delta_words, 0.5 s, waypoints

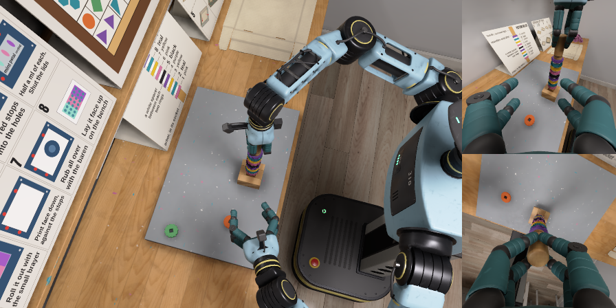R 81 971 424, 0 100 0, -13 0 99, 0, tips 19 -8 130, 19 7 130, -19 8 130, -19 -9 130. L 61 990 235, -22 37 90, 97 0 24, 63, tips 19 40 131, 19 -39 131, -19 -39 131, -19 40 131. Base. Camera 1264, 1 93 38, 100 -1 0

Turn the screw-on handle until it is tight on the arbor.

R down 1 cw 33t499501500i500497499m500497499r500503499 L right 0 open 1t500500500i500500500m500500500r500501500 B500500500
